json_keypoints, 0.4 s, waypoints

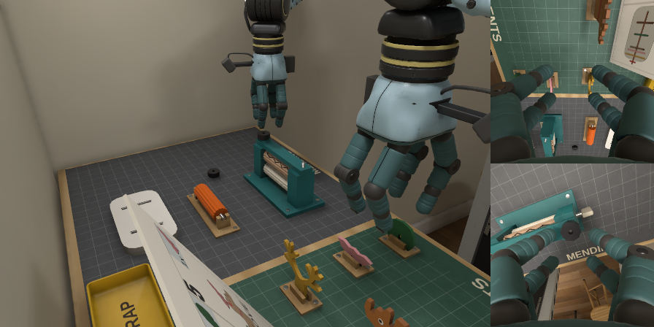R 393 -204 142, 1 0 -100, 1 -100 0, 34, tips 19 -25 131, 19 25 131, -19 25 131, -19 -24 131. L 344 213 194, -1 0 -100, 94 33 -1, 40, tips 19 28 131, 19 -28 131, -19 -28 131, -19 28 131. Base. Camera 534 510 411, -11 -88 -46, -99 14 -3
{"right": {"points": [392.2, -204.4, 262.1, 393.1, -177.2, 142.1, 393.8, -231.2, 142.0], "thumb": [18.6, -25.0, 130.9], "index": [18.6, 25.2, 130.9], "middle": [-18.6, 25.0, 130.9], "ring": [-18.6, -24.4, 131.2]}, "left": {"points": [344.7, 213.3, 314.5, 372.3, 223.4, 194.3, 315.7, 203.3, 194.6], "thumb": [18.6, 28.4, 131.0], "index": [18.6, -27.9, 130.9], "middle": [-18.6, -27.9, 130.9], "ring": [-18.6, 27.9, 130.9]}, "base": [0.0, 0.0, 0.000]}

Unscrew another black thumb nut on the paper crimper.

{"right": {"points": [384.1, -197.7, 227.8, 390.4, -171.4, 107.8, 377.4, -223.6, 107.7], "thumb": [18.6, -25.6, 131.0], "index": [18.6, 25.5, 131.0], "middle": [-18.6, 24.3, 131.1], "ring": [-18.6, -24.4, 130.9]}, "left": {"points": [344.7, 213.2, 314.5, 372.4, 223.3, 194.4, 315.7, 203.2, 194.7], "thumb": [18.6, 28.4, 130.6], "index": [18.6, -27.6, 130.7], "middle": [-18.6, -27.5, 130.7], "ring": [-18.6, 27.6, 130.7]}, "base": [-0.1, -0.2, 0.000]}
